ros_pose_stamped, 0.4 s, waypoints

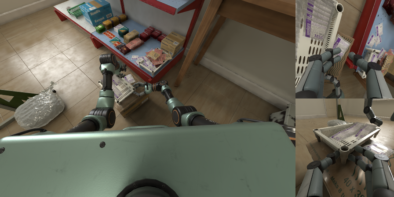R 521 80 216, 8 96 -28, 100 -5 8, 27, tips 0 -20 146, 12 33 147, -12 15 146. L 646 158 286, 40 -15 -90, 77 -48 42, 18, tips 0 18 146, 12 -17 147, -12 -17 147. Camera 114 -3 904, 43 -2 -90, -5 -100 0
right_pose: {position: {x: 0.5215, y: 0.0802, z: 0.2157}, orientation: {x: -0.563, y: -0.567, z: -0.458, w: 0.389}}
right_gripper: {position: 0.0269}
right_thumb: {thumb_x: 0.0000, thumb_y: -0.0198, thumb_z: 0.1455}
right_index: {index_x: 0.0115, index_y: 0.0333, index_z: 0.1472}
right_middle: {middle_x: -0.0115, middle_y: 0.0151, middle_z: 0.1458}
left_pose: {position: {x: 0.6462, y: 0.1576, z: 0.2861}, orientation: {x: 0.848, y: 0.483, z: 0.138, w: 0.169}}
left_gripper: {position: 0.0179}
left_thumb: {thumb_x: 0.0000, thumb_y: 0.0180, thumb_z: 0.1456}
left_index: {index_x: 0.0115, index_y: -0.0174, index_z: 0.1467}
left_middle: {middle_x: -0.0115, middle_y: -0.0166, middle_z: 0.1467}

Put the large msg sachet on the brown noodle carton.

right_pose: {position: {x: 0.5213, y: 0.0801, z: 0.2157}, orientation: {x: -0.563, y: -0.567, z: -0.458, w: 0.389}}
right_gripper: {position: 0.0119}
right_thumb: {thumb_x: 0.0000, thumb_y: -0.0134, thumb_z: 0.1454}
right_index: {index_x: 0.0115, index_y: 0.0317, index_z: 0.1469}
right_middle: {middle_x: -0.0115, middle_y: 0.0112, middle_z: 0.1446}
left_pose: {position: {x: 0.6362, y: 0.1814, z: 0.3323}, orientation: {x: 0.871, y: 0.435, z: 0.117, w: 0.194}}
left_thumb: {thumb_x: 0.0000, thumb_y: 0.0187, thumb_z: 0.1453}
left_index: {index_x: 0.0115, index_y: -0.0171, index_z: 0.1469}
left_middle: {middle_x: -0.0115, middle_y: -0.0168, middle_z: 0.1465}
